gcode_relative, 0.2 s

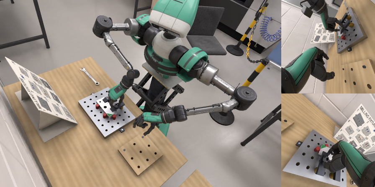R 433 50 94, -3 -2 -100, 99 -13 -3, 14, tips 16 26 124, 15 68 125, 7 44 68, -10 41 59, -22 40 54. L 452 278 150, 57 2 -82, -35 91 -22, 32, tips 15 -14 124, 15 -79 125, 6 -44 74, -10 -40 66, -21 -39 60. Base. Camera 850 564 970, -51 -43 -75, -75 64 14

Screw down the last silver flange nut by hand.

T1 G91 G1 X0.1 Y0.4 Z-0.3 A0.8 B0.5 C21.6 S15.0
T1 M100 (middle) -1.0 -0.5 2.2
T1 M100 (ring) 0.1 -1.2 -0.6
T1 M100 (little) 0.8 -0.9 2.8
T2 G91 G1 X0.0 Y0.0 Z0.0 A0.0 B0.0 C0.0 S32.1
